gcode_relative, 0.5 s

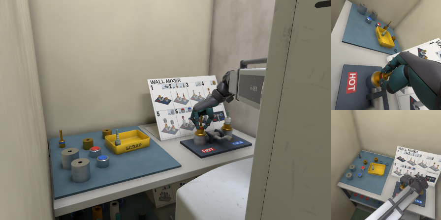R 637 -166 95, 5 -1 -100, 54 84 2, 16, tips 15 32 122, 23 61 123, 6 64 123, -8 29 64, -17 31 56. Base. Camera -147 353 433, 88 -39 -28, -40 -92 2

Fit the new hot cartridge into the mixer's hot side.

G91 G1 X-0.1 Y0.0 Z1.5 A0.0 B0.0 C0.0 S21.4
M100 (thumb) -0.3 -10.0 1.9
M100 (index) 0.7 6.0 0.8
M100 (middle) 0.1 7.4 1.7
M100 (ring) 0.2 -0.2 1.4
